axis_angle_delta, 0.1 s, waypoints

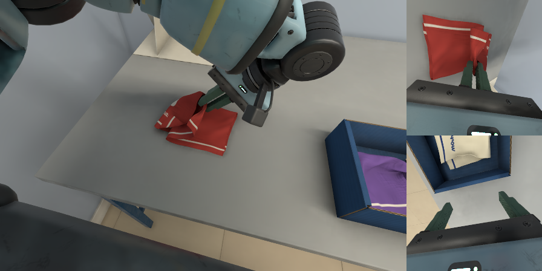R 450 -526 115, 1 0 -100, 100 1 1, 100. L 507 78 77, 8 65 -76, 11 75 66, 9. Base. Head 14 55. Camera 229 17 364, 56 14 -82, 24 -97 0

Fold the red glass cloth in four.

right position: 0.0 0.0 0.0; rotation: -0.61 0.79 0.05 0.5; gripper: 10.0
left position: 0.0 -0.1 -0.1; rotation: 0.94 -0.21 -0.27 0.3; gripper: 0.5
base: 0.0 0.0 0.0
head: 0.4 -0.1
